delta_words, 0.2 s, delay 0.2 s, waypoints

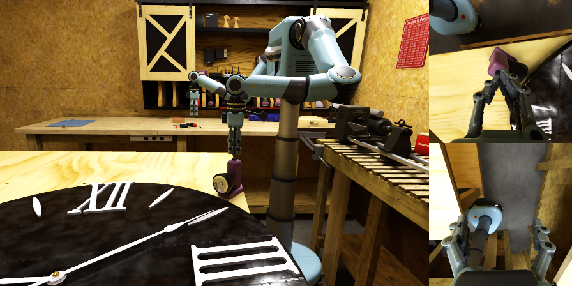R -122 206 1519, 0 100 0, -2 0 100, 104. L 74 241 822, 0 100 0, -16 0 -99, 0. Camera 1306, 0 25 97, 100 -1 0

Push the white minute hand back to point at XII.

R right 0 L down 20 ccw 1
